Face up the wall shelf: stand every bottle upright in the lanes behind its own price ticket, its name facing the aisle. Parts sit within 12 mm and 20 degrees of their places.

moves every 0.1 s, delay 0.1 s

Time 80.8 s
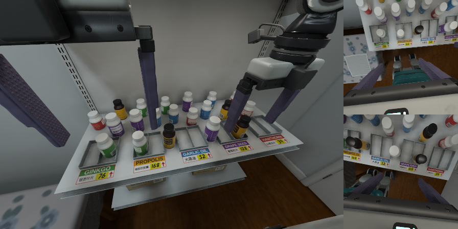C540 R555558310500600500597500525128e617496269 L474536283500600500597500525128e408482251 E486539

hold
R500503500 L500503500
R500509500e500509500 L500509500e500509500
R500515500e500517500 L500515500e500517500
R500516500e500518500 L500516500e501518499
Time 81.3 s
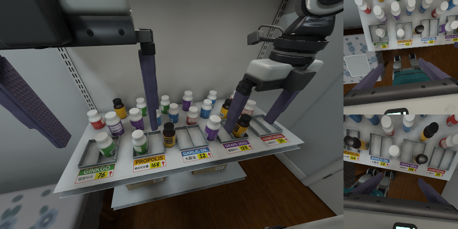C539 R555559310500600500597500525128e617495269 L474536283500600500597500525128e408481251 E486539

R500511500e500512500 L500511500e500512499
R500504500
hold
hold
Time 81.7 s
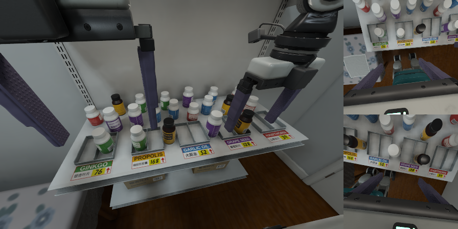C540 R555558310500600500597500525128e617496269 L474536283500600500597500525128e408482251 E486539

hold
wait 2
R501500500500501500500
R503499500500502501500
R505499500500503501500e505502494
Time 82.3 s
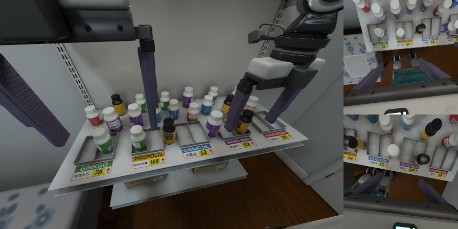C540 R556558310499600500597501523128e618497268 L474536283500600500597500525128e408482251 E486539

R507499500501504502500e505502492
R507499499501505502500e507504491
R509499499500506502500e508506491
R510499499500507503500e509508489
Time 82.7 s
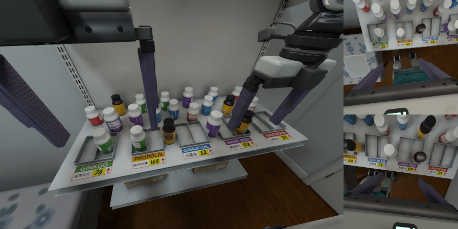C540 R559558310496600501599503516128e621499265 L474536283500600500597500525128e408482251 E486539

R510499498500508504500e510510488
R509499497500508504500e511512488
R509500497500508505500e511513488
R509501497499508505500e512515488
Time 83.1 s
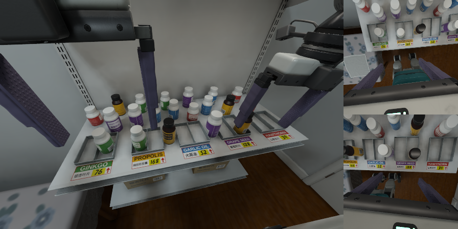C540 R563557309489599502599511504128e626504259 L474536283500600500597500525128e408482251 E486539

R507502496499508506500e511517489
R505503496499508507500e510519490
R503504496498507507500e510521493
R500505495498507507500e509522495
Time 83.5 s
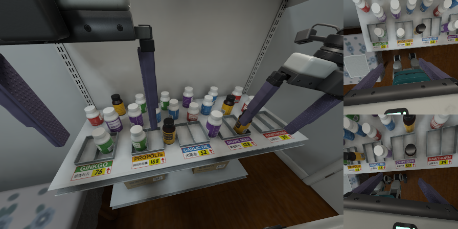C540 R565558308480598502598520493128e630511256 L474536283500600500597500525128e408482251 E486539

R497505495498506508500e507523497
R495505495497504508500e506524500
R492505496497503508500e504524504
R489505496497502507500e503524507
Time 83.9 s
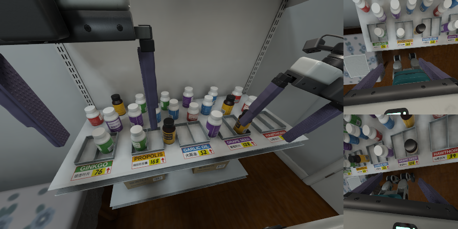C540 R564560306468595500594531484128e633521254 L474536283500600500597500525128e408482251 E486539

R486504495496501507500e502525511
R484503495496500506500e500523515
R481502495497498505500e497519518
R480502495497497504500e496517519
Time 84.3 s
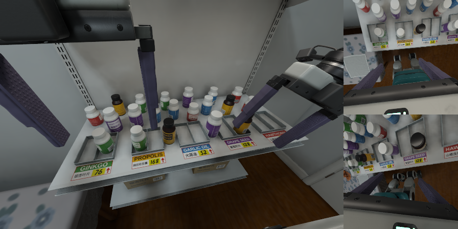C540 R557562304459591496590540482128e634532259 L474536283500600500597500525128e408482251 E486539

R480501495497497503500e494514521 Le500500500
R480500494498496502500e492511522
R478499493498495500500e490506525 Le501500500
R479499493499494498500e489502526
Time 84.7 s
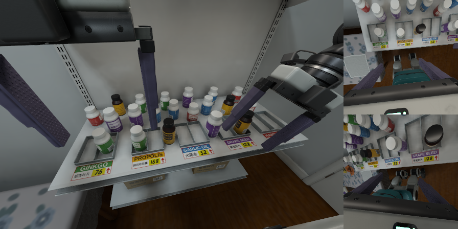C540 R547563301456589489590542486128e630539271 L474536283500600500597500525128e408482251 E486539

R482498494500494497500e489497523 Le499499500
R485498493500495496500e489493521 Le499501500
R486498493500496495500e488490519
R488498494501496494500e489488518
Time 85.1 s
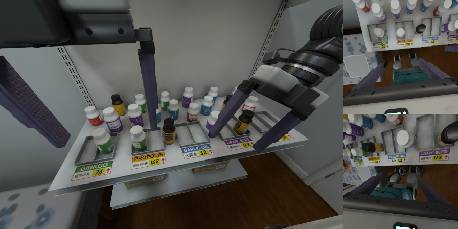C540 R540562298462592486593537492128e626537279 L474536283500600500597500525128e408482251 E486539

R490498495502496494500e488485516
R493499495503497493500e488484514
R495499496503497492500e487481513
R497499497503498492500e488482511
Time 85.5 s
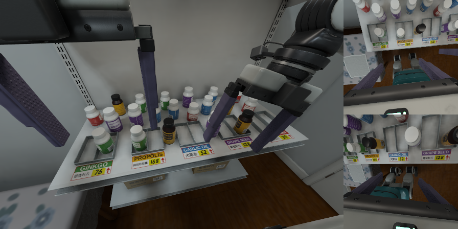C540 R537561296473596488596527498128e621531286 L474536283500600500597500525128e408482251 E486539

R498499498503499492500e490481508
R500499498503500492500e491480505
R501498499504500493500e491481503
R502499500504500493500e493483502
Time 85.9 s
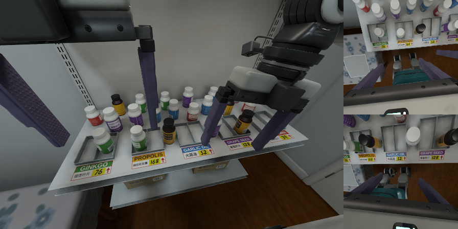C540 R536560295487599493599513501128e615520291 L474536283500600500597500525128e408482251 E486539

R502499500503501493500e493482501
R503499500503501494500
R503498501503501495500e495489500
R503499501502501496500
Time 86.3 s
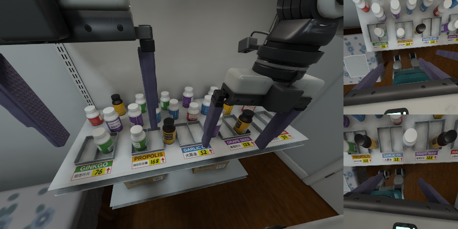C540 R537560295495600497600505500128e612515291 L474536283500600500597500525128e408482251 E486539

R502499501502501497500e497491499
hold
R501499500501500499500
hold
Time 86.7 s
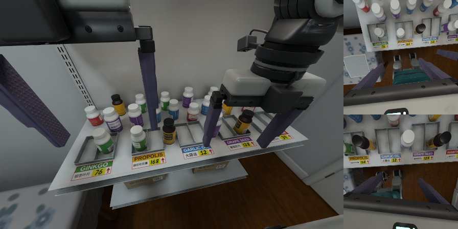C540 R538560295499600500600501499128e611511291 L474536283500600500597500525128e408482251 E486539

hold
R500500500500500499460 L497502499500499500460
R500500500500500499460 L492504497500499500460
R500500500500500500460 L480511493500497500460
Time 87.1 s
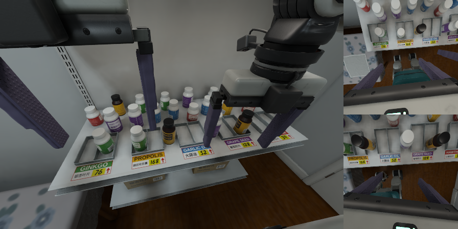C540 R538560295501600500600499499128e610511291 L473537283500600500597500526128e406483250 E486539

L468518489500494500500
L459524485500492500460e463516477
L454527483500492500463e460520472
L452528482500491500500e460525470
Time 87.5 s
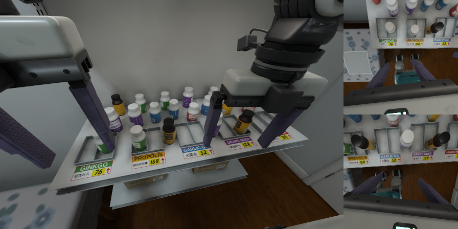C540 R538560295500600500600500499128e611511291 L459545278501600501594499535072e395487244 E486539

L452528482499491501500e463528469
R500500500500500500460 L457525484499492501500e469528470
R500500500500500500470 L464521487499494501500e476525474
L477514492500496501500
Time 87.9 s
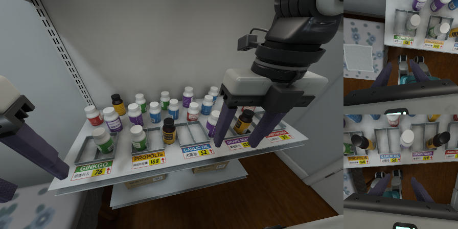C540 R538560295500600500600500499066e611511291 L439557270501600500589499546063e378500230 E486539

L488507496500498501500
hold
L499500500
hold
hold
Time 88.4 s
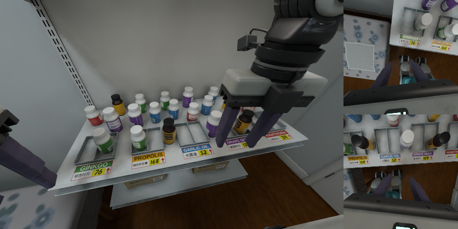C540 R538560295500600500600500499064e611511291 L434560269500600500587500549063e374505225 E486539

B500500498
B500500493
B501500485
B501500476
B501500468
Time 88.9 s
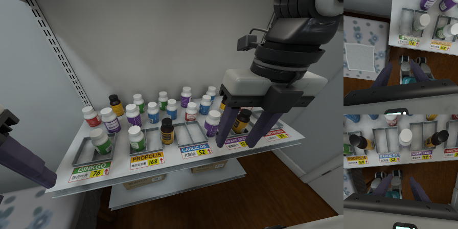C539 R538560295500600500600500499064e611511291 L434560269500600500587500549063e374505225 E486539

B502500461
B502500454
B502500448
R501500500 L501500500 B502500442
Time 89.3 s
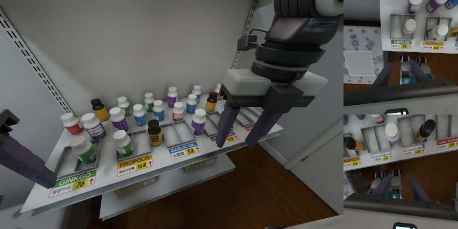C540 R538560295500600500600500499064e612511288 L434560269500600500587500549063e374505228 E486539

L501500500 B503500436
B503500431
R500500500 L500500501 B503500427
B503499424
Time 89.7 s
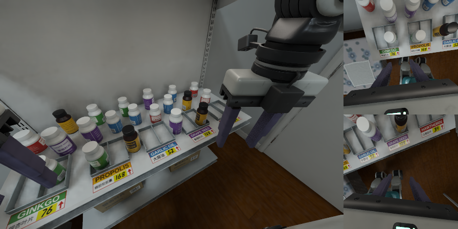C540 R538560295500600500600500499064e613511288 L434560269500600500587500549063e375505229 E486539

B503499421
B504500419
B504500419
B503500419
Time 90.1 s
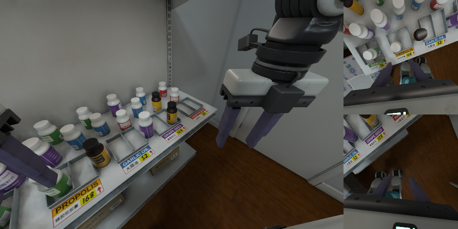C540 R538560295500600500600500499064e611511291 L434560269500600500587500549063e374505226 E486539

B503500419
R501500499 B503500420
B503500423
R500500500 B503500426
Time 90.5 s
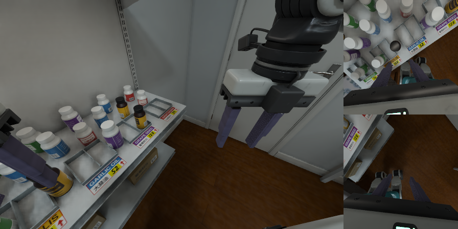C540 R538560295500600500600500499064e611511291 L434560269500600500587500549063e374505226 E486539

B503499430
B503499434
B503500440
B502500446
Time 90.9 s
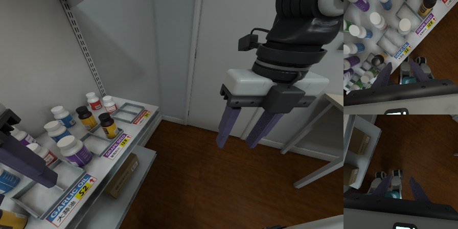C540 R538560295500600500600500499064e611511291 L434560269500600500587500549063e374505226 E486539

R499500500 B502500452
B502500458
B502500466
R499500500 L499500499 B501500474
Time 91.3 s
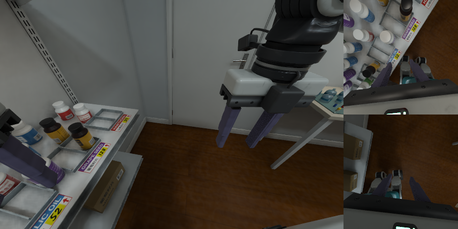C540 R538560295500600500600500499064e612511290 L434560269500600500587500549063e374505227 E486539

B500500481
B500500489
B503500497
B513500500
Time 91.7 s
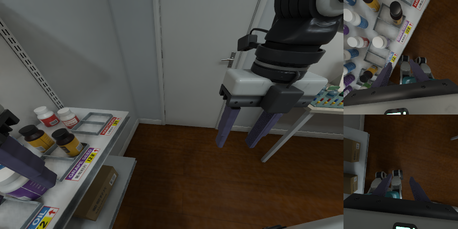C539 R538560295500600500600500499064e611511291 L434560269500600500587500549063e374505226 E486539

R499500501 B528500500
B542500500
B551500500
B552500499
